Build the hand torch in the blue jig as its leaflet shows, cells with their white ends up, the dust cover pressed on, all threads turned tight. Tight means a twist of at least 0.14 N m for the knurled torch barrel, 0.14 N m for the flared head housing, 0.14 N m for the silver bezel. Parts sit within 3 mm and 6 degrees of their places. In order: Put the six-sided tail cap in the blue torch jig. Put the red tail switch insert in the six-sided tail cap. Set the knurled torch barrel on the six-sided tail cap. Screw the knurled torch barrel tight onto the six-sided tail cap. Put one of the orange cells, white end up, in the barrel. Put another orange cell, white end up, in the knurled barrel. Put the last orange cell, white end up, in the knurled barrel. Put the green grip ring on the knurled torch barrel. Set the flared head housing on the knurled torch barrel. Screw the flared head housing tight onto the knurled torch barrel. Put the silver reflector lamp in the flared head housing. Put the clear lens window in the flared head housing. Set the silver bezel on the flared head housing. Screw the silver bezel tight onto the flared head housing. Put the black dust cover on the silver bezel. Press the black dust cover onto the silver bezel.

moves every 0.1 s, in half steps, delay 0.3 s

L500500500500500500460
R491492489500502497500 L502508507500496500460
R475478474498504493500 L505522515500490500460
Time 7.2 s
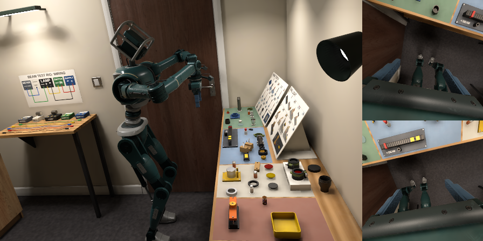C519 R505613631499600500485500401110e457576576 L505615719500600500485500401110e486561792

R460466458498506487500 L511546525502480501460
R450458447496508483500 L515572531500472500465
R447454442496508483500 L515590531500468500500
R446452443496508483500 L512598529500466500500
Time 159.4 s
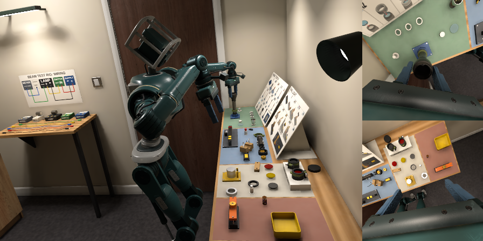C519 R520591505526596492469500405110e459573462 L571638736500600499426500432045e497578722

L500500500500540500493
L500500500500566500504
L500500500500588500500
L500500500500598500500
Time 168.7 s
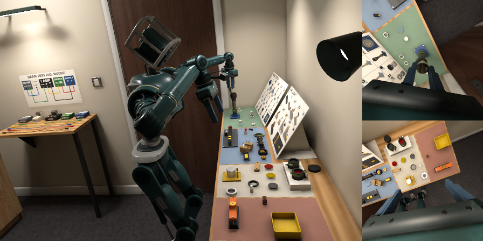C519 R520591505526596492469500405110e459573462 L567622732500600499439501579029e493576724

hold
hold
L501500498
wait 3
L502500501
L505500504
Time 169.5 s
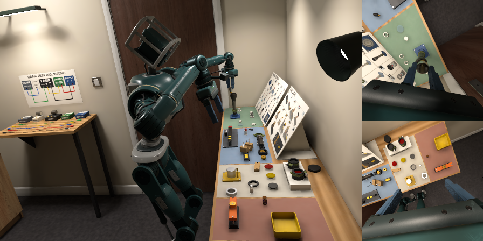C519 R520591505526596492469500405110e459573462 L568622732500600499439500579029e493576724

L509500505
L510500506501500498500
L510502506
L509502508
L509502508
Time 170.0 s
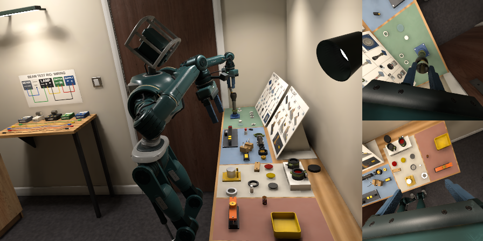C519 R520591505526596492469500405110e459573462 L569622733500600499439500579029e494576723

L508502506
L506504505
L505506504
L502506501
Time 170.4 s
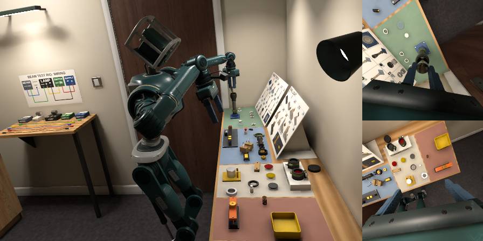C519 R520591505526596492469500405110e459573462 L571622735500600500439500579029e496575722

L500508500
L500508500
L500508500
L500508500
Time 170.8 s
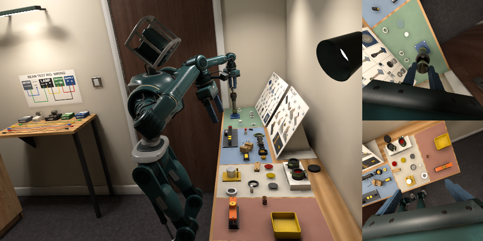C519 R520591505526596492469500405110e459573462 L572623735501600500439500579029e497575722

L500508500
L500508500
L500508500
L500510500
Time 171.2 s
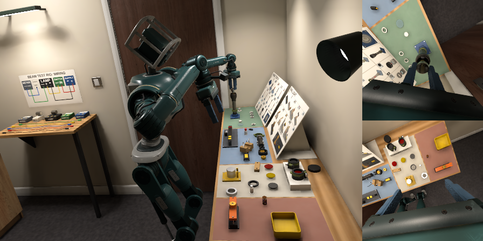C519 R520591505526596492469500405110e459573462 L572625735501600500439500579029e497576722

L500510500
L500508500
L500508500
L500508500
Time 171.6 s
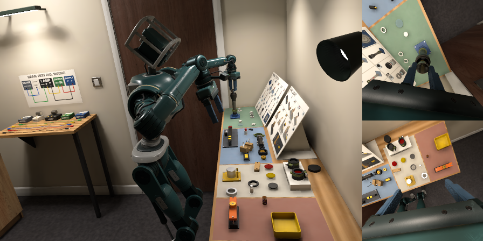C519 R520591505526596492469500405110e459573462 L572627735500600500439500579029e497576722

L500508500
L500508500
L500508500
L500508500
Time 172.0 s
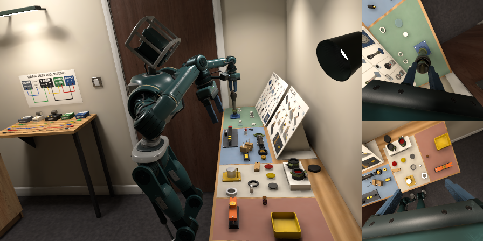C519 R520591505526596492469500405110e459573462 L572629735501600500439500579029e497576722

L500508500
L500508500
L500506500
L500504500
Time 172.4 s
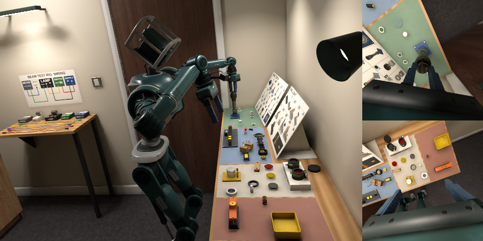C519 R520591505526596492469500405110e459573462 L572631735501600500439500579029e497577722

hold
hold
L500500500500500500512
hold
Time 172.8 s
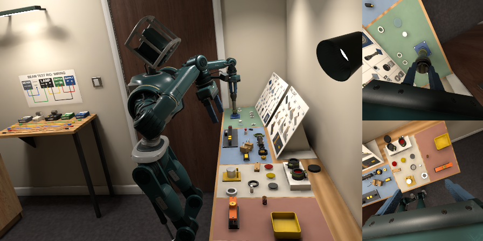C519 R520591505526596492469500405110e459573462 L572632735501600500439500579029e497577722

hold
hold
hold
hold
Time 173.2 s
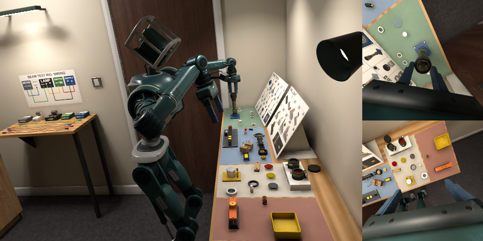C519 R520591505526596492469500405110e459573462 L572632735500600500439500579041e497577722

L500478494500498500514
L497462485502496501500
L495470462502492501500
L495492438499490502500
L495518420499488502500
L494542411500486500500
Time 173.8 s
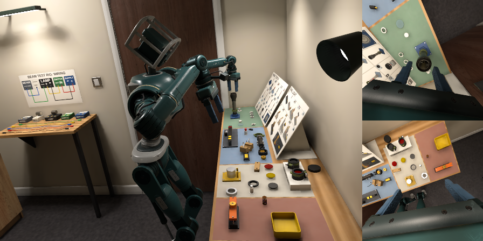C519 R520591505526596492469500405110e459573462 L571627733500600500437500578055e497576722

L494556411500486500500
L494562414500486500500
L493568418498486499500e514502493
L494574424498486499500e519502490
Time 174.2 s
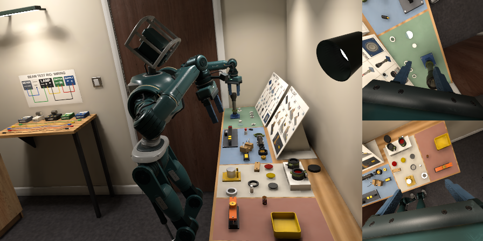C519 R520591505526596492469500405110e459573462 L570633715500600501430500571055e495577723

L496580431499486502500e529506488
L496584436499486502500e534510484
L496588446498486499500e535512483
L495590456498486499500
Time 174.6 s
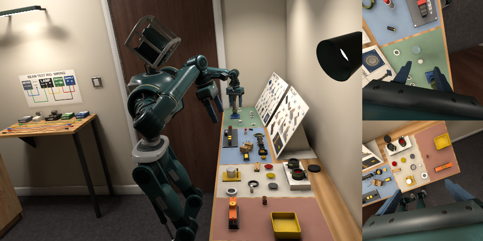C519 R519591505526596492469500405110e459572461 L569648698500600501423500564055e498578722

L498580472500488500500
L499564486500490500500
L500536494
hold
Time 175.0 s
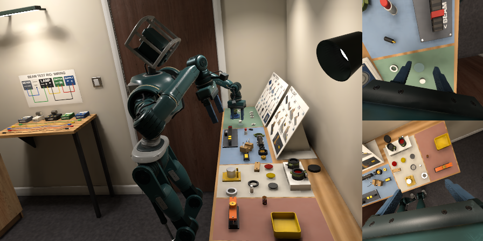C519 R520591505526596492469500405110e459573462 L568668686499600500417499555055e506581718

hold
hold
L500500500
hold
L500500503
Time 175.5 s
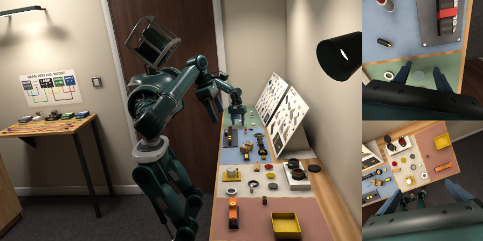C519 R520591505526596492469500405110e459573462 L568674685499600500415500552055e509583716

L505502507
L506502508
L506502508
L507502511
L507502511
L506500508
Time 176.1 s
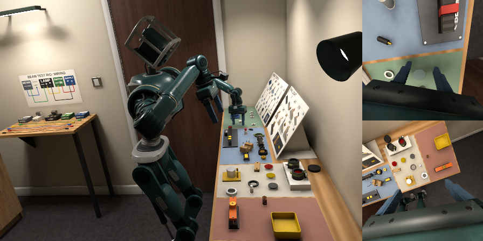C519 R520591505526596492469500405110e459573462 L569674686500600500415500552055e509584716

L506500508
L508502509
L508504509
L505504510
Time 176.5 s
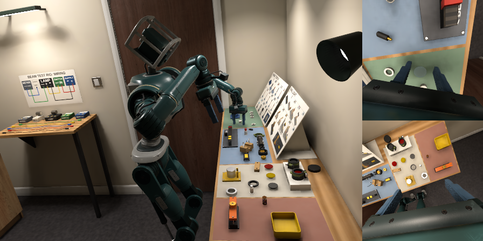C519 R520591505526596492469500405110e459573462 L570675689500600500415500552055e510584715

L505502510
L506502508
L506504508
L506506508
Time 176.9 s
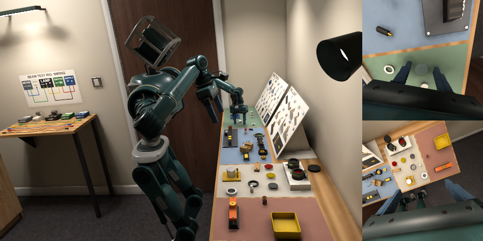C519 R520591505526596492469500405110e459573462 L572675691499600500415500552055e510584715

L505508507
L502508504
L500506500
L500506500
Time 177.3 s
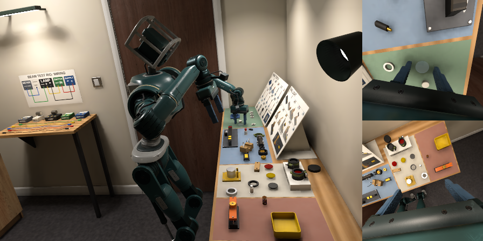C519 R520591505526596492469500405110e459573462 L573676692500600500415500552055e511585714

L500506500
L500508500
L500500500
hold
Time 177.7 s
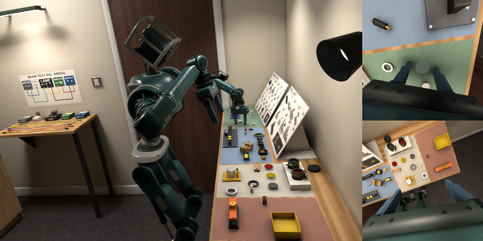C519 R520591505526596492469500405110e459573462 L573678693500600500415500552055e512585714

hold
hold
hold
hold
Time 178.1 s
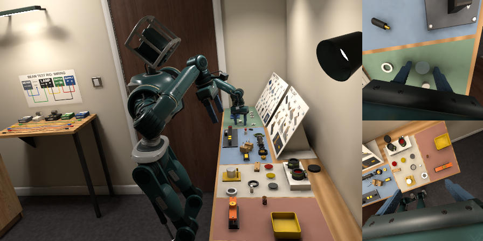C519 R520591505526596492469500405110e459573462 L573678693500600500415500552055e511585714

L500498500
L500496500500500500475
hold
hold
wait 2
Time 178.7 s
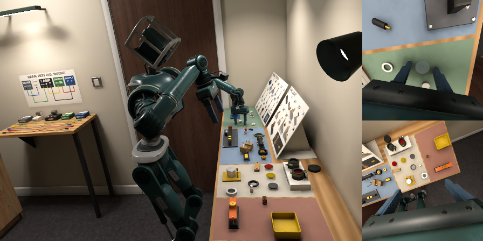C519 R520591505526596492469500405110e459573462 L573677693500600500415500552050e511585714

hold
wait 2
L500472500501494498500
L500442503500488497500
L500420513498482499500
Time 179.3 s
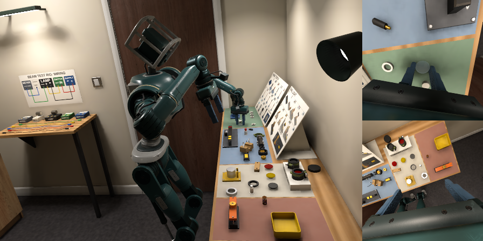C519 R520591505526596492469500405110e459573462 L573677693500600500415500552034e511585714

L497410521500478500500
L498406530502476501500
L496410541500474503500
L497416553499474502500
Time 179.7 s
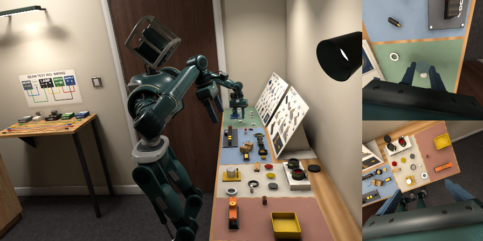C519 R520591505526596492469500405110e459573462 L573664695501600500410501543034e507582717

L496422560500476500500
L496428567500476500500
L498436574500476500500
L496446578502476501500
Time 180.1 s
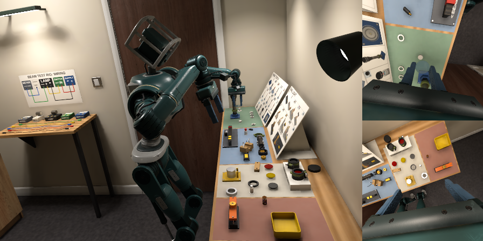C519 R520591505526596492469500405110e459573462 L573645704501600500403501525034e500579721

L496458578502476501500
L497480563500482500500
L499496541500490500500
L499502520502494501500
